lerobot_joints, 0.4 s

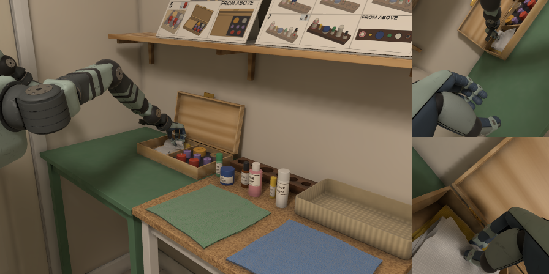R joints 103 3 -6 58 17 2 22, 716 -346 831, 22 -13 -97, 83 -50 26, 1, tips 11 24 104, 16 37 103, 4 38 105, -11 39 102. L joints 157 10 17 124 -7 2 -32, 471 61 1001, 9 -7 -99, -75 66 -11, 31, tips 13 -17 104, 17 -61 105, 3 -61 105, -11 -61 102. Torso joints 687. Base. Camera -688 -769 1339, 93 20 -32, 21 -98 1
{"right_j1.pos": 103.3, "right_j2.pos": 2.8, "right_j3.pos": -6.0, "right_j4.pos": 58.0, "right_j5.pos": 17.5, "right_j6.pos": 2.0, "right_j7.pos": 22.3, "right_grip.pos": 1, "right_thumb_x.pos": 11.1, "right_thumb_y.pos": 24.3, "right_thumb_z.pos": 104.1, "right_index_x.pos": 16.0, "right_index_y.pos": 36.7, "right_index_z.pos": 103.5, "right_middle_x.pos": 4.5, "right_middle_y.pos": 38.2, "right_middle_z.pos": 105.1, "right_ring_x.pos": -10.9, "right_ring_y.pos": 38.7, "right_ring_z.pos": 102.5, "left_j1.pos": 156.6, "left_j2.pos": 10.1, "left_j3.pos": 17.4, "left_j4.pos": 123.9, "left_j5.pos": -6.8, "left_j6.pos": 1.6, "left_j7.pos": -32.2, "left_grip.pos": 38, "left_thumb_x.pos": 12.8, "left_thumb_y.pos": -17.4, "left_thumb_z.pos": 104.4, "left_index_x.pos": 17.2, "left_index_y.pos": -61.2, "left_index_z.pos": 104.8, "left_middle_x.pos": 3.4, "left_middle_y.pos": -60.7, "left_middle_z.pos": 105.1, "left_ring_x.pos": -10.7, "left_ring_y.pos": -61.2, "left_ring_z.pos": 102.4, "t1.pos": 686.7, "forward.pos": 0.0, "left.pos": 0.0, "turn_left.pos": 0.0}

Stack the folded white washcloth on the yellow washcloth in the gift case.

{"right_j1.pos": 103.8, "right_j2.pos": 2.8, "right_j3.pos": -6.1, "right_j4.pos": 58.4, "right_j5.pos": 17.4, "right_j6.pos": 1.9, "right_j7.pos": 22.2, "right_grip.pos": 22, "right_thumb_x.pos": 12.4, "right_thumb_y.pos": 21.6, "right_thumb_z.pos": 104.2, "right_index_x.pos": 17.7, "right_index_y.pos": 55.7, "right_index_z.pos": 105.7, "right_middle_x.pos": 3.4, "right_middle_y.pos": 58.1, "right_middle_z.pos": 105.8, "right_ring_x.pos": -10.9, "right_ring_y.pos": 55.1, "right_ring_z.pos": 102.9, "left_j1.pos": 156.6, "left_j2.pos": 10.1, "left_j3.pos": 17.4, "left_j4.pos": 123.9, "left_j5.pos": -6.8, "left_j6.pos": 1.6, "left_j7.pos": -32.2, "left_grip.pos": 38, "left_thumb_x.pos": 12.1, "left_thumb_y.pos": -17.0, "left_thumb_z.pos": 104.0, "left_index_x.pos": 17.5, "left_index_y.pos": -61.6, "left_index_z.pos": 104.5, "left_middle_x.pos": 3.5, "left_middle_y.pos": -59.8, "left_middle_z.pos": 105.9, "left_ring_x.pos": -10.1, "left_ring_y.pos": -60.9, "left_ring_z.pos": 102.0, "t1.pos": 686.7, "forward.pos": 0.0, "left.pos": 0.1, "turn_left.pos": 0.0}
